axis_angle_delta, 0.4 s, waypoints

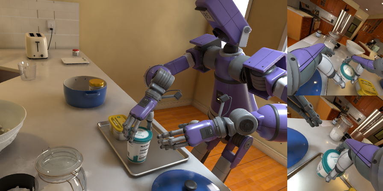R 580 130 128, 5 2 -100, 94 34 5, 92, tips 15 -9 124, 21 99 126, 4 99 125, -13 94 121. L 525 239 193, 29 -81 -50, -94 -34 0, 96, tips 15 12 123, 21 -106 124, 4 -106 125, -13 -107 122. Camera 954 746 588, -48 -79 -39, -87 47 11

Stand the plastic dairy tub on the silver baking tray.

right position: -0.1 -0.1 -0.3; gripper: 7.7; thumb: 0.0 3.4 0.3; index: 0.0 -2.0 0.2; middle: 0.0 -1.6 -0.1; ring: 0.0 -0.4 0.0
left position: 0.0 0.0 0.0
